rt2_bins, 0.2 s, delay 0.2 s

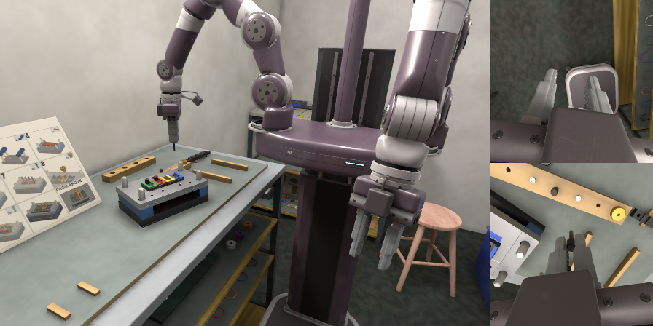R 99 -520 163, 0 0 -100, -86 -52 1, 11. L 423 134 149, 21 -6 -98, -32 -95 -1, 36. Base. Camera 880 113 462, -84 -39 -36, -43 90 3

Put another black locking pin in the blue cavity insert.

0 162 152 123 128 129 122 237 128 128 128 128 128 128 156 128 128 128
